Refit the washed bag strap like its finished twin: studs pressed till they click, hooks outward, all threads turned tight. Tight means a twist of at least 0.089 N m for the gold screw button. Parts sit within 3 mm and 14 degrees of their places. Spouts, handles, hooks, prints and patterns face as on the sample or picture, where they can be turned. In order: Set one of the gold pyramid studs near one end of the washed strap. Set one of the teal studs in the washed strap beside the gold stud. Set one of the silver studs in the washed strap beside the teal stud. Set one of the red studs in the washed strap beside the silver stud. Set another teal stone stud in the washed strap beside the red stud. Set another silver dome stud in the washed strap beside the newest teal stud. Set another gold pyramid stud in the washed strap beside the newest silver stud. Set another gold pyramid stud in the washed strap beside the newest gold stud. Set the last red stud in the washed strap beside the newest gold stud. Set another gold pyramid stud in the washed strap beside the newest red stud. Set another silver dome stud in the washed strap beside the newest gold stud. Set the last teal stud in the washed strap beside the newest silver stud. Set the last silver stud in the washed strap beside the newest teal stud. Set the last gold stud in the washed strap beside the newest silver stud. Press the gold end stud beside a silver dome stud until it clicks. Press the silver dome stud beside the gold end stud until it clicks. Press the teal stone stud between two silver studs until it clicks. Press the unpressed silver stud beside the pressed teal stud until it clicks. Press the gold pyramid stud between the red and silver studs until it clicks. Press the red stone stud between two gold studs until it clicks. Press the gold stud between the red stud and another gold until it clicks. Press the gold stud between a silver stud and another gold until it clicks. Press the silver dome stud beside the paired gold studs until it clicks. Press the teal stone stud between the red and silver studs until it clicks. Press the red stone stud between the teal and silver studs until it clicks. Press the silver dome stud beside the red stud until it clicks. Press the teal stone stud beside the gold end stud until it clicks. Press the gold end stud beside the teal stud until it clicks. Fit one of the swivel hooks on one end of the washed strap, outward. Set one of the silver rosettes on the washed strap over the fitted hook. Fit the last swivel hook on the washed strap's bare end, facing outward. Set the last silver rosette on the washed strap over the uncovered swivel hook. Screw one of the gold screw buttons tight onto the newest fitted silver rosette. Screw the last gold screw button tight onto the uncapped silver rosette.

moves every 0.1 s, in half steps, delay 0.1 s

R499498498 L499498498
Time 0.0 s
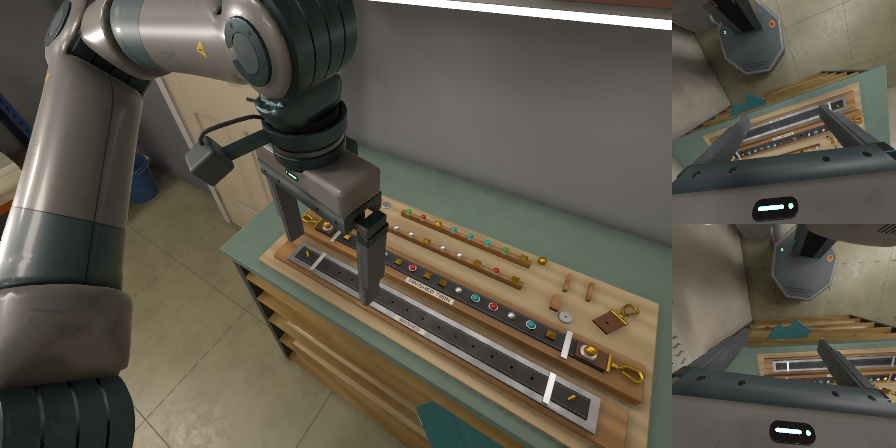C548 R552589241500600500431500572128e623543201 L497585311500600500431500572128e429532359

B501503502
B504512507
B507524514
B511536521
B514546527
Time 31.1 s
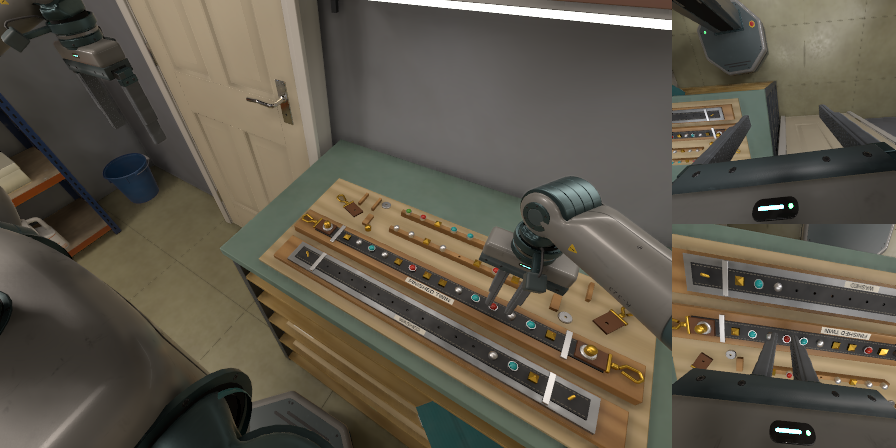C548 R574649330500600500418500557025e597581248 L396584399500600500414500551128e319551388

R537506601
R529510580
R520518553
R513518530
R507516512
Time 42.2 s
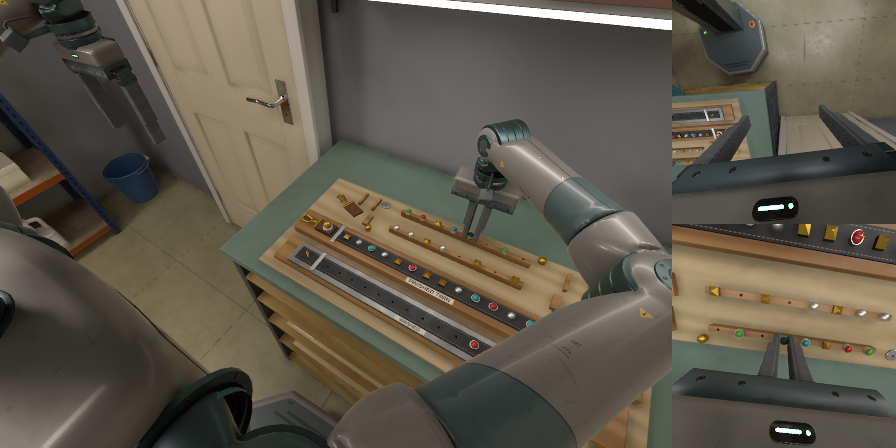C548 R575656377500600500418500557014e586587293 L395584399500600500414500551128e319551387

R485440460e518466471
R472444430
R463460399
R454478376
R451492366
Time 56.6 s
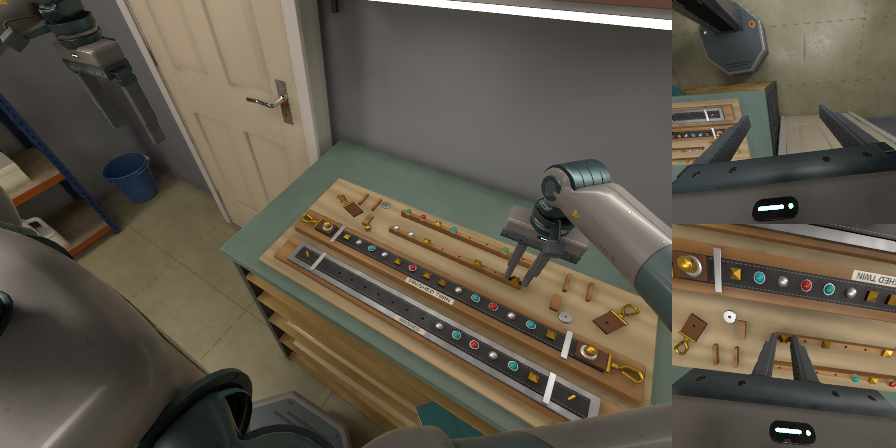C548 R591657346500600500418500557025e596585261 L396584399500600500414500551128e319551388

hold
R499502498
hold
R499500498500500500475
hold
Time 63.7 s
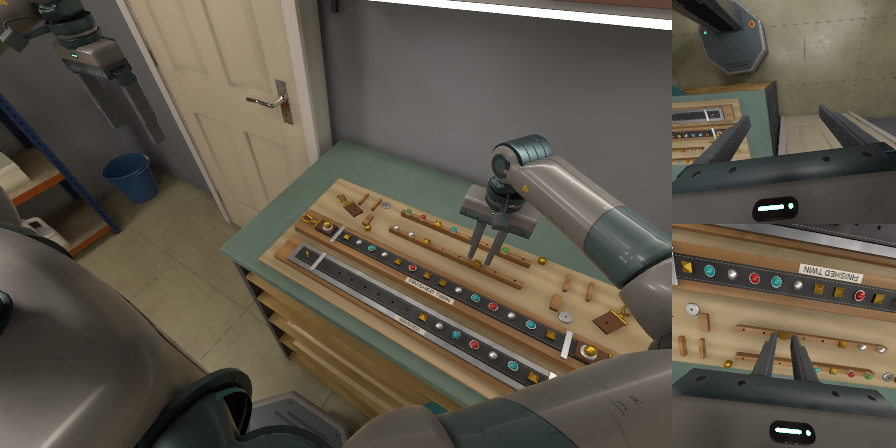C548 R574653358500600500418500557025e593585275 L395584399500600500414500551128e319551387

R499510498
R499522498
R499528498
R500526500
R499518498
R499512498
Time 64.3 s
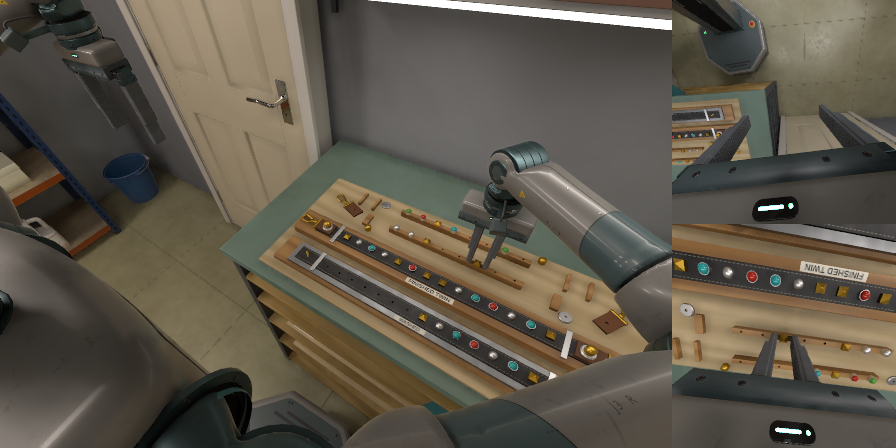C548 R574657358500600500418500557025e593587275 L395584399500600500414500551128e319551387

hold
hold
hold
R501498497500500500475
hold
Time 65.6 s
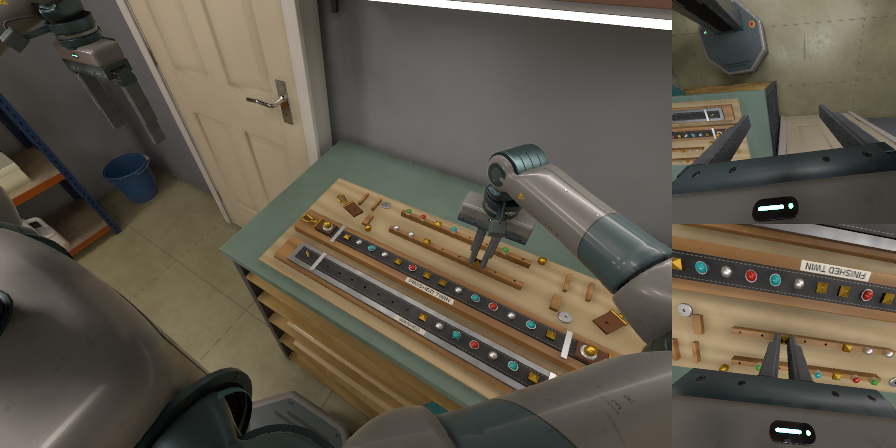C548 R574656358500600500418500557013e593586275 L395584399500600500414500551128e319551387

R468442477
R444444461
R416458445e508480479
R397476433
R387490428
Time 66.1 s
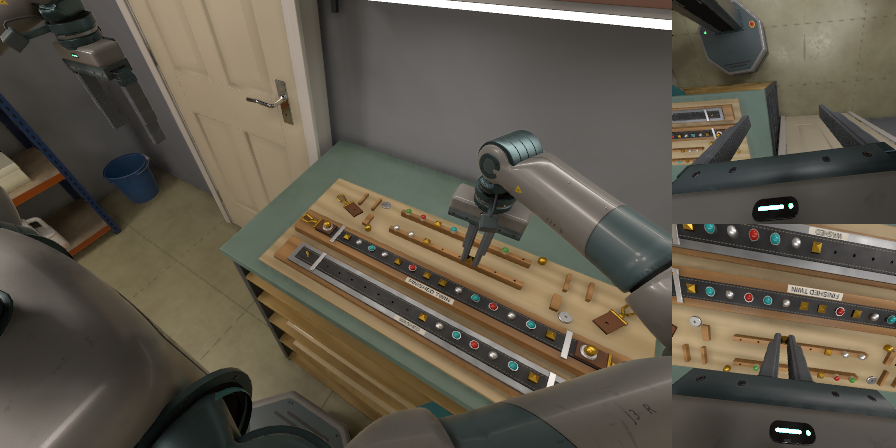C548 R564647352501600500418500557013e594583273 L395584399500600500414500551128e319551387

R384498422
R385500424
R389500427
R401500436
R413500445
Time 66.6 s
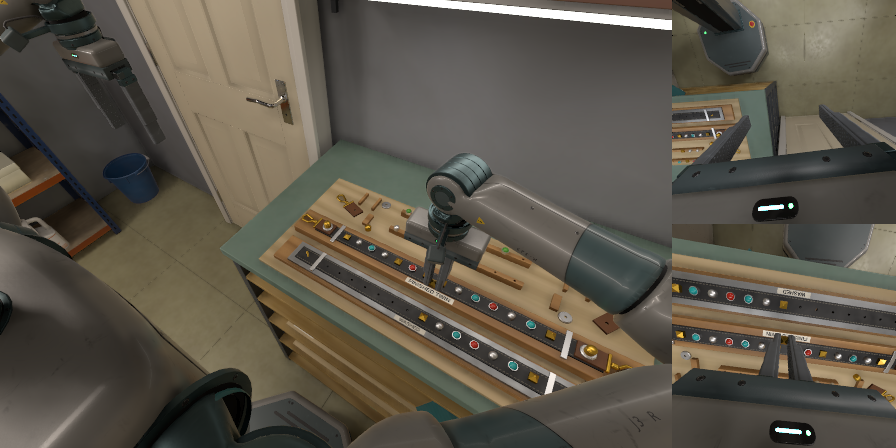C548 R542646337501600500418500557013e594583271 L395584399500600500414500551128e319551388

R435502457
R453502468
R472504480
R487504489
R494504494
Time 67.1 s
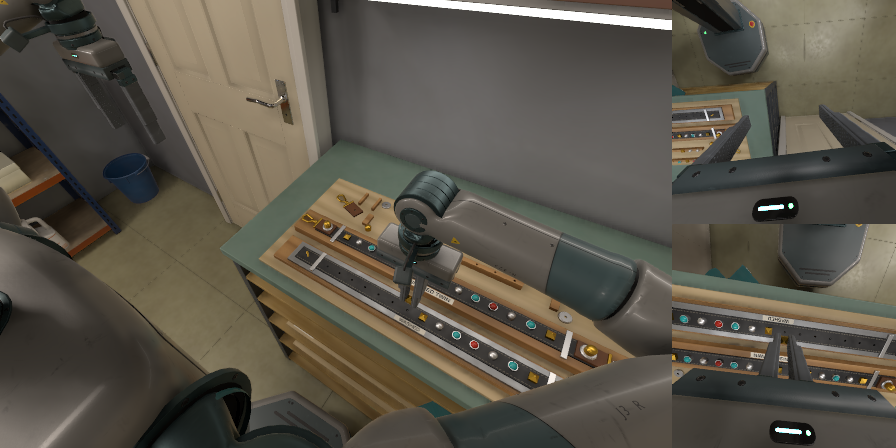C548 R530647330500600500418500557013e593585274 L395584399500600500414500551128e319551388

hold
hold
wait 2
R502512499
R502524499
R501532497
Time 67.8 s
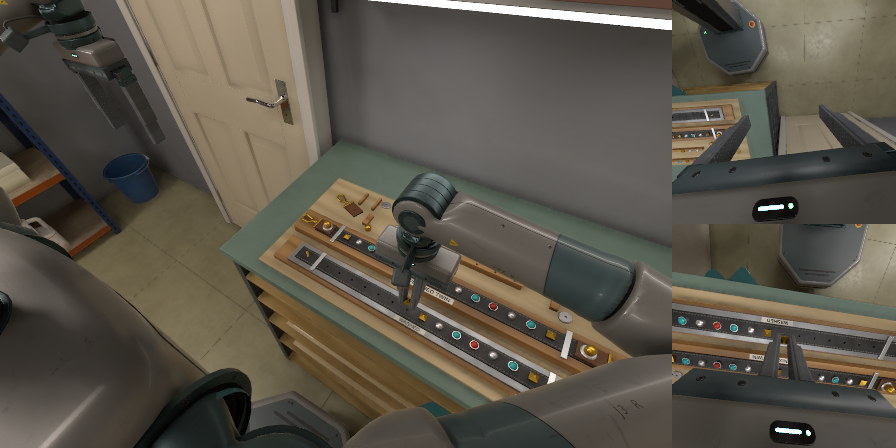C548 R530648330500600500418500557013e593586274 L395584399500600500414500551128e319551388

R501530497
R499524498503500501500
R499518498e499502498
R499516498e499504498
R501514497
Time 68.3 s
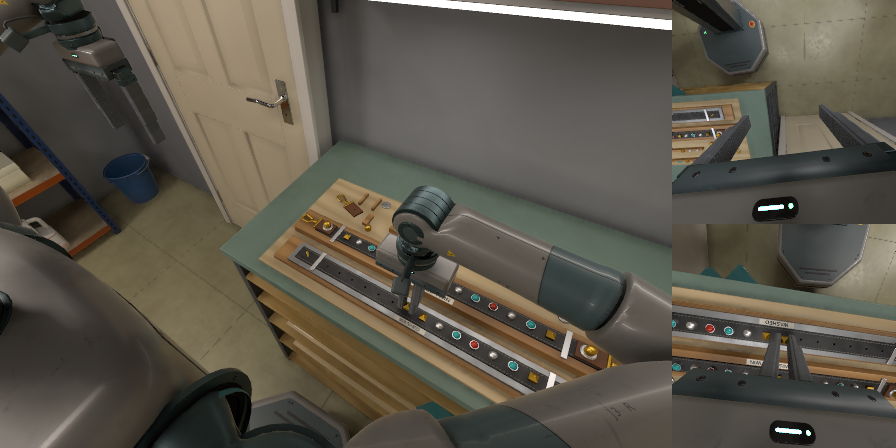C548 R530653330500600500418500557013e593589273 L395584399500600500414500551128e319551388

R501512497
R501510497
R499506498
hold
R499500498
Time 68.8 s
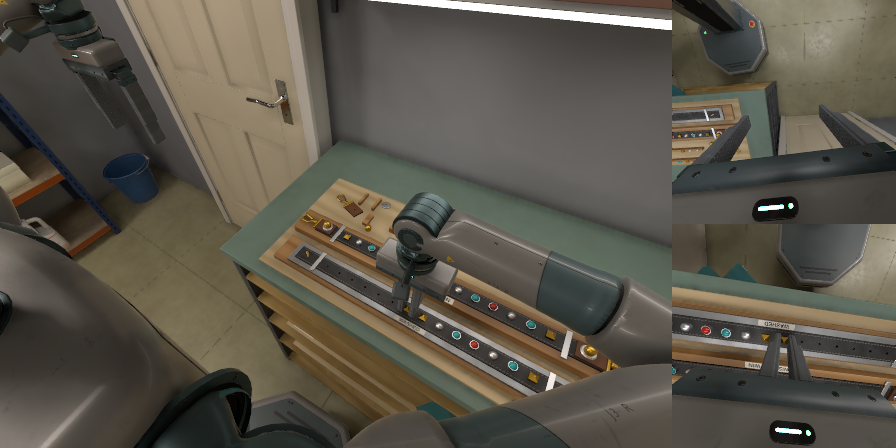C548 R530656330500600500418499557013e593590272 L395584399500600500414500551128e319551388

hold
hold
R499500498500500500510
R499500498500500500508
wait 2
R501492497
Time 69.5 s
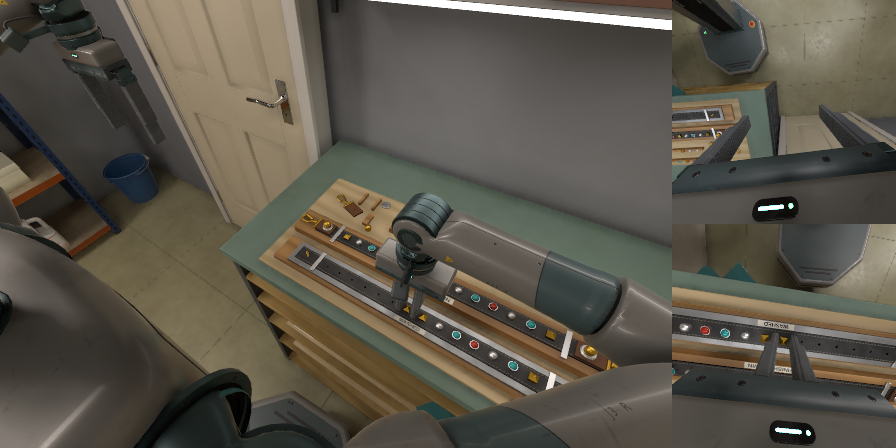C548 R530656330500600500418500557021e593590273 L395584399500600500414500551128e319551388

R501478497
R503464510
R510456532
R518462561500500500504
R528474590
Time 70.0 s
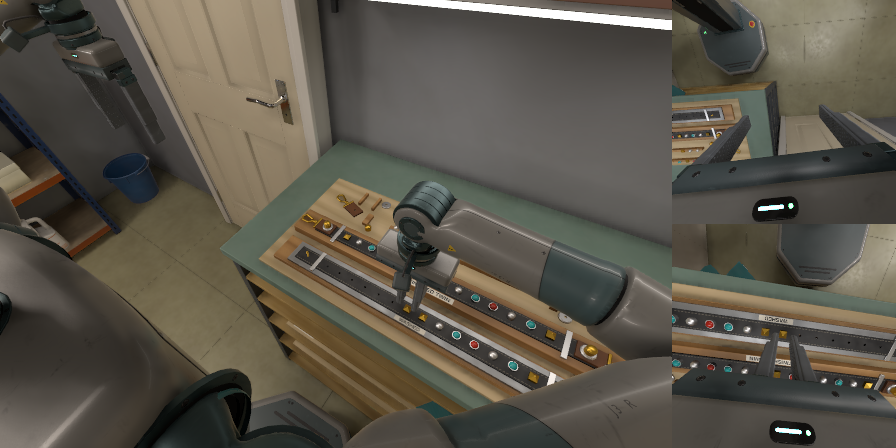C548 R531651333500600501418500557021e593588274 L395584399500600500414500551128e319551388

R535486610
R538494619
R539496624
R540496625
R540498625
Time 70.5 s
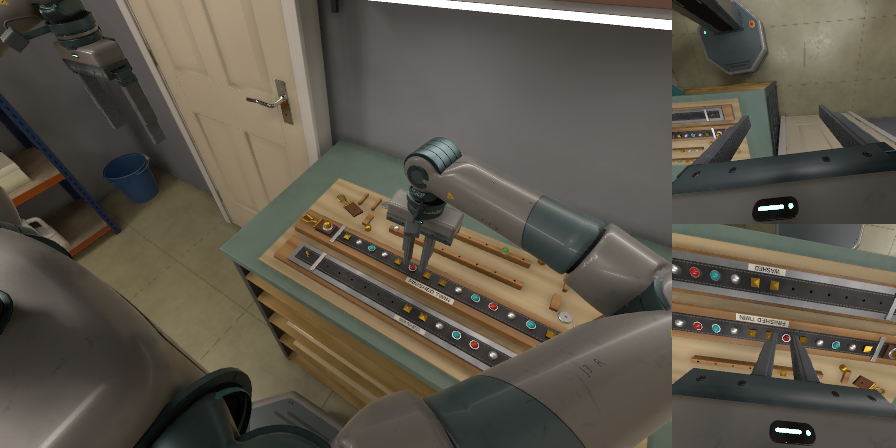C548 R539649358499600499418500557025e588586289 L395584399500600500414500551128e319551388

R540498625e462488581
R539500624
R538498622
R537500613
R532506597
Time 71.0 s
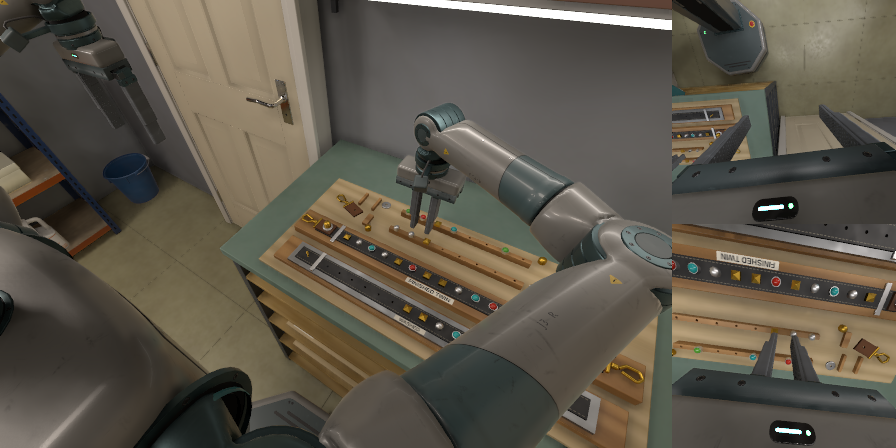C548 R546649384499600499418500557025e579584305 L395584399500600500414500551128e319551388

R526512575
R517518553
R511518531
R505516513
hold
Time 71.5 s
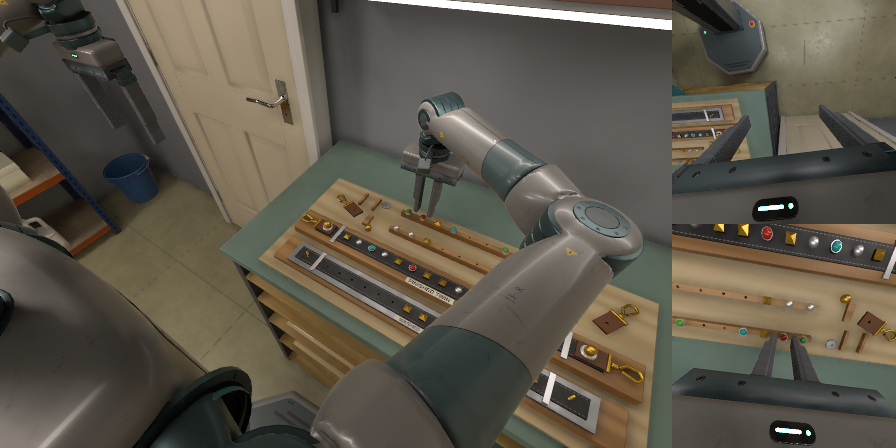C548 R549651395500600500418500557025e574584313 L395584399500600500414500551128e319551387

R502504499
hold
hold
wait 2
R501510497
R501522497
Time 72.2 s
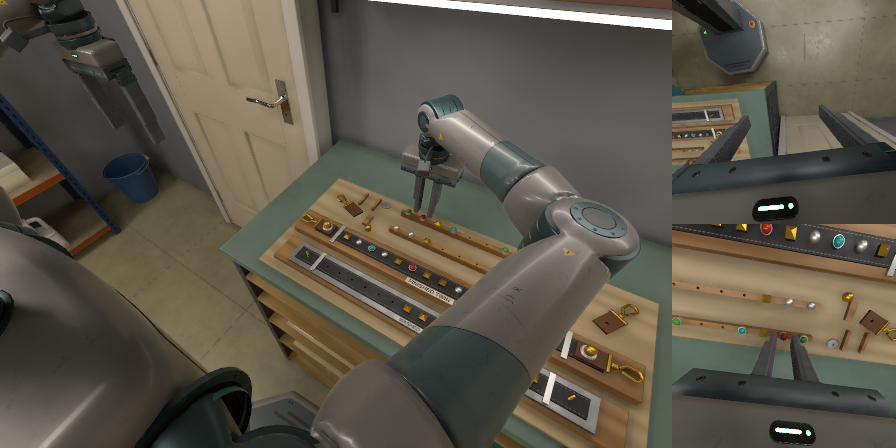C548 R549652395500600500418500557025e574585313 L395584399500600500414500551128e319551387

R501530497
R501526497
R501518497
R501510497
hold
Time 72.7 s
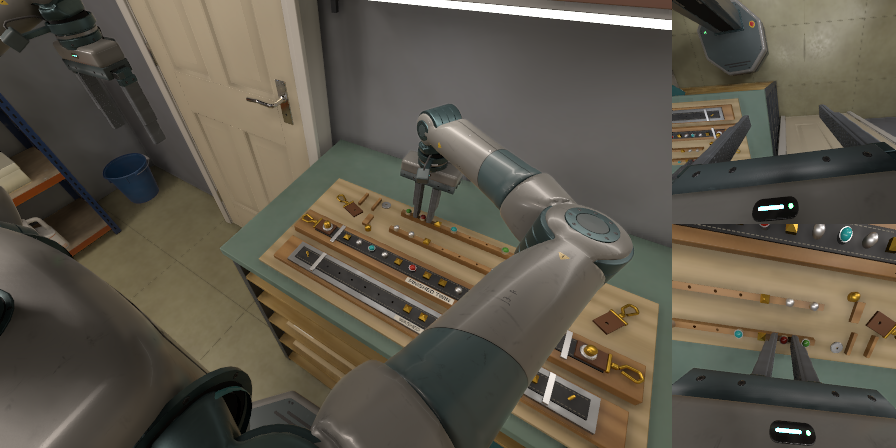C548 R550658395500600500418500557025e573587313 L395584399500600500414500551128e319551387

hold
hold
R501500497500500500475
hold
hold
R500498496
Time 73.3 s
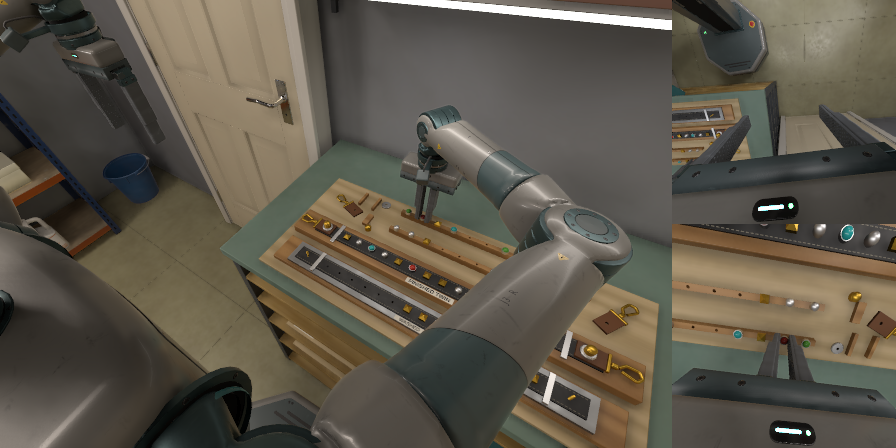C548 R550658395500600500418500557015e573588313 L395584399500600500414500551128e319551387

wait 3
R501490497
R501480497
R499462494
R494446485
R484440461
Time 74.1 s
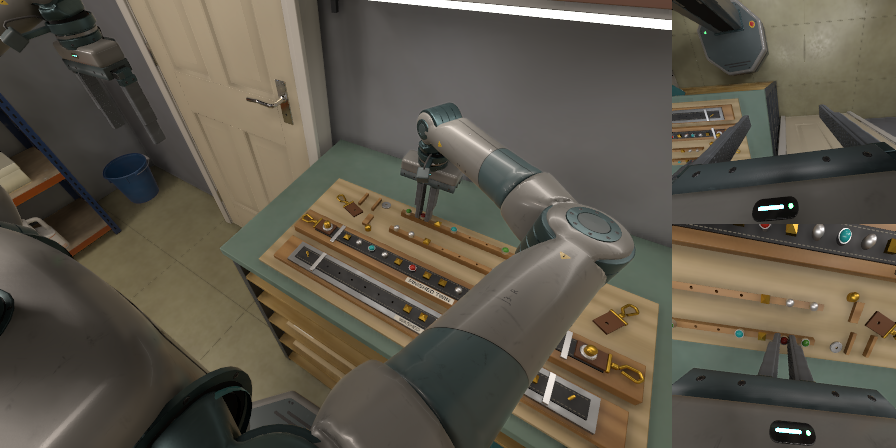C548 R549655395500600500418500557014e574585312 L395584399500600500414500551128e319551387

R472444433
R459462401
R450478381
R444492371
R441498365
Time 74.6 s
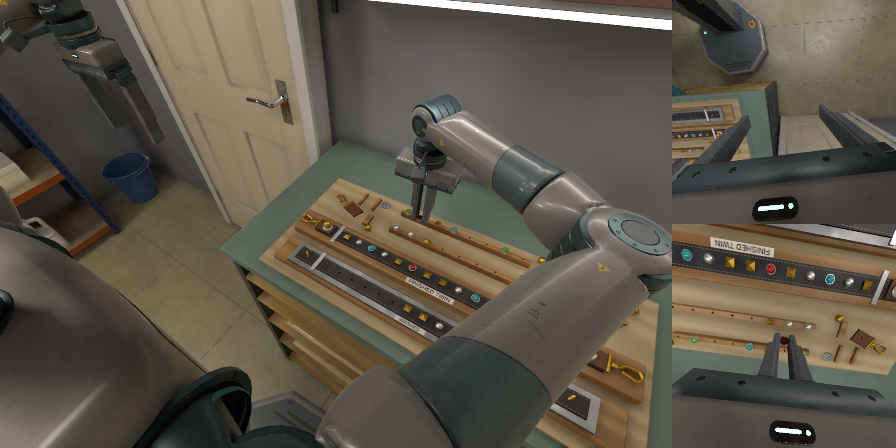C548 R544646382501600501418500557014e580583304 L395584399500600500414500551128e319551387

R441498365
R441500365
R442500367
R445500372
R450500385
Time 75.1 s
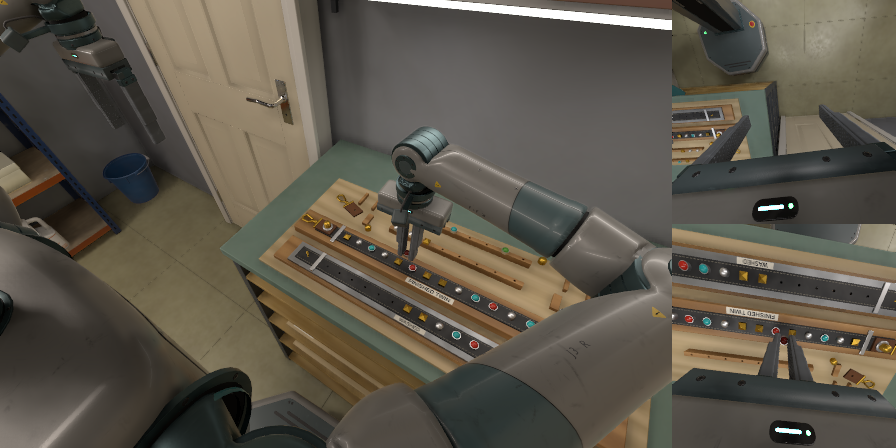C548 R531646353501600501418500557014e588585288 L395584399500600500414500551128e319551387

R458500402
R467502424
R476502444
R487504466
R494504482
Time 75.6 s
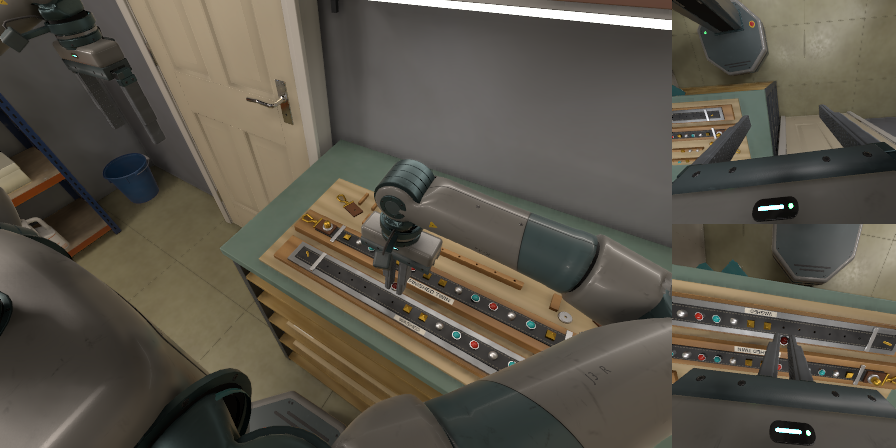C548 R524646337500600501418500557014e590586284 L395584399500600500414500551128e319551388

R498504492
hold
hold
hold
hold
R499512498
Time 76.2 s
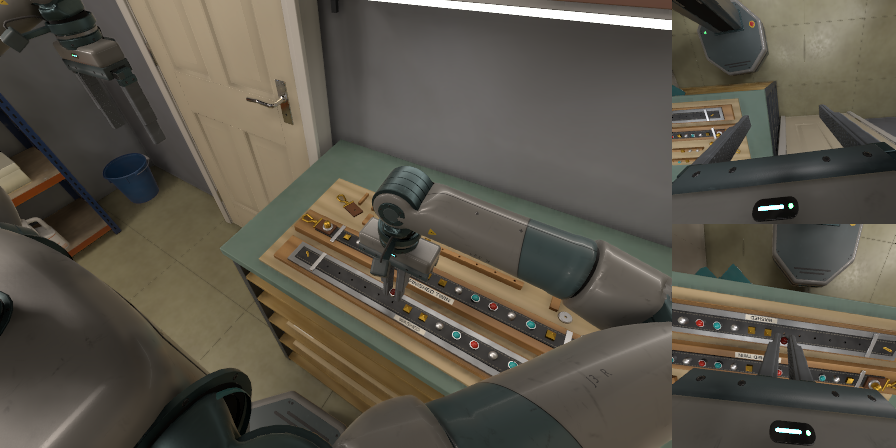C548 R523647335500600500418500557014e590587283 L395584399500600500414500551128e319551388

R499524498
R499532498
R500530496
R501524497
R501518497
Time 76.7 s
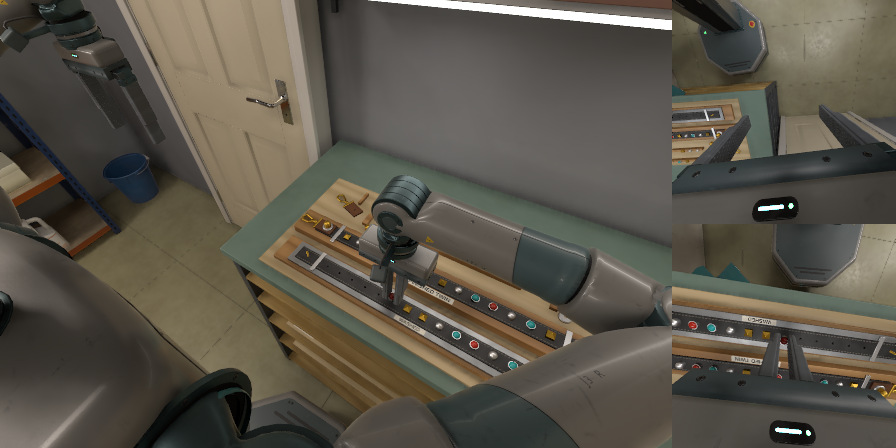C548 R523653335500600500418500557014e590590283 L395584399500600500414500551128e319551388

R501514497
R499514498
R499512498
R499512498
hold
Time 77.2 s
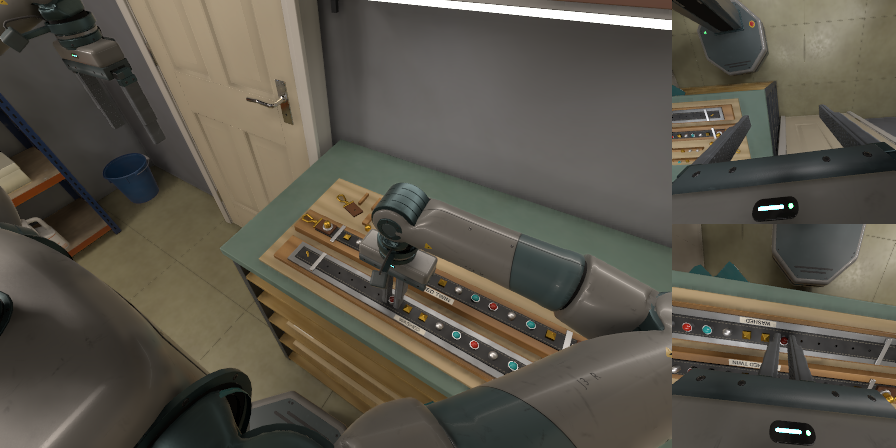C548 R523656335500600500418500557014e589592282 L395584399500600500414500551128e319551388

hold
hold
R498500497500498500510
R498500497500498500508e501494502
hold
hold
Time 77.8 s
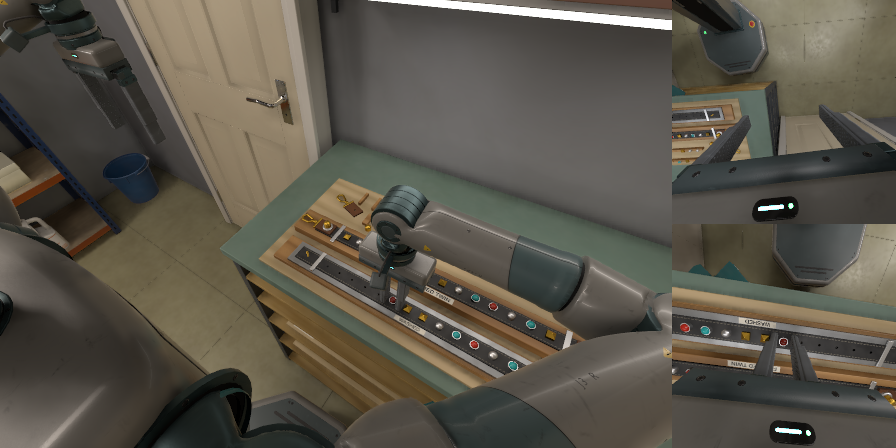C548 R523656335500600500418500557022e589592282 L395584399500600500414500551128e319551388

R501492497
R502478499
R508464509500500500503
R519456528
R537460555
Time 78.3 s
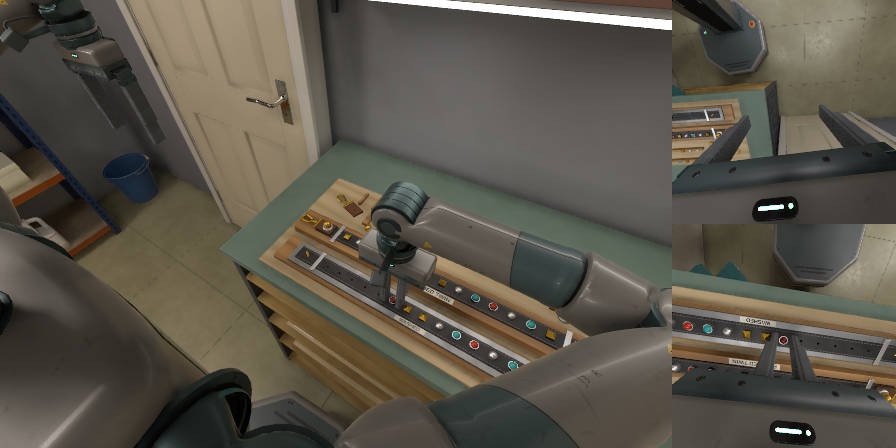C548 R523654335500600500417500556024e590590283 L395584399500600500414500551128e319551388

R555472584
R568486602
R573494610
R574498612
R571498611
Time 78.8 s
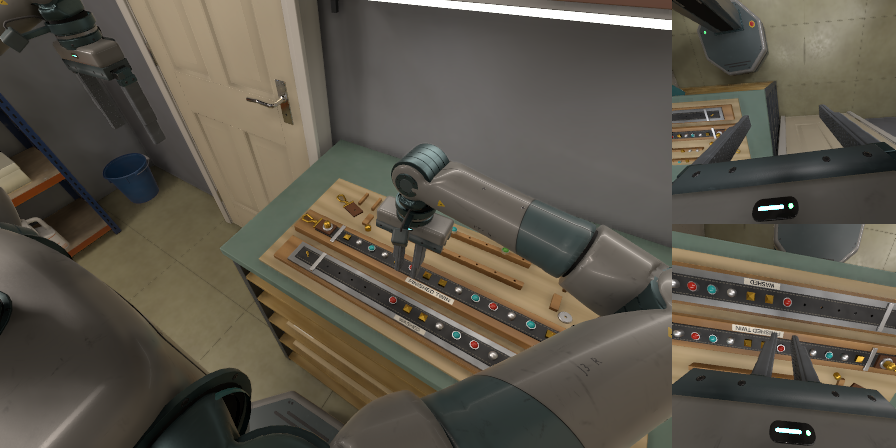C548 R533649352500600499417500556026e589586287 L395584399500600500414500551128e319551388

R566500603
R558504589
R546512570
R533518548
R521518527
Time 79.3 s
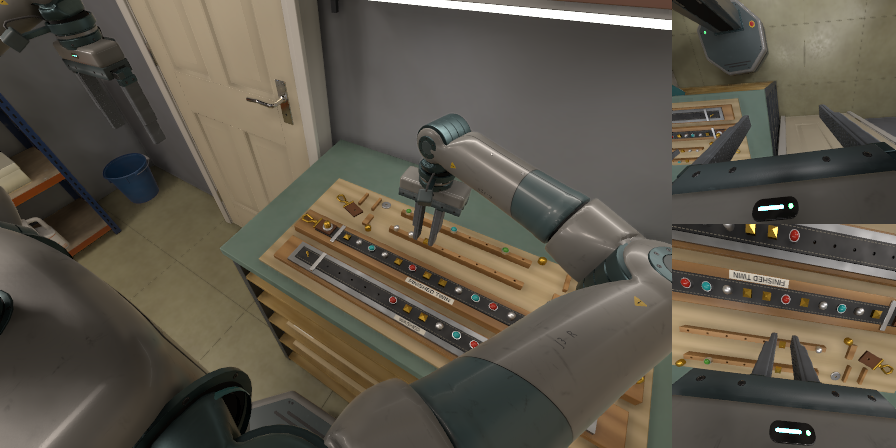C548 R547650373500600499417500556026e584586297 L395584399500600500414500551128e319551387

R511516510
hold
hold
hold
R499500498
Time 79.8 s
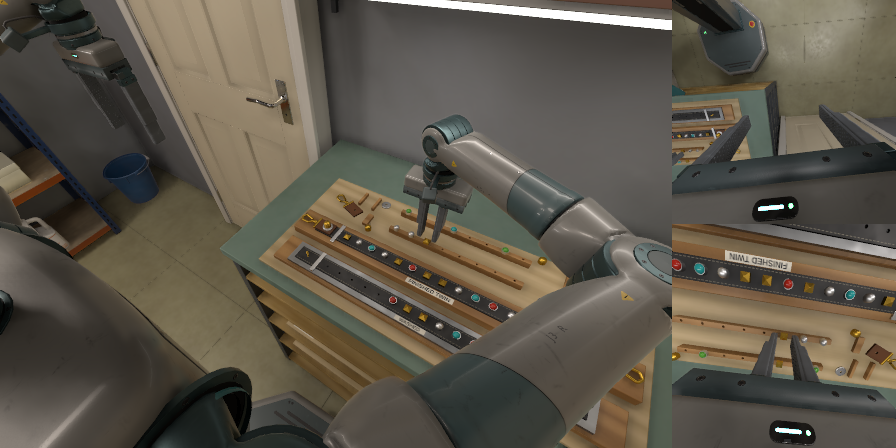C548 R548652376500600500417500556026e583587298 L395584399500600500414500551128e319551387

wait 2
R501512497
R501522497
R501528497
R501526497
R501518497500502500500
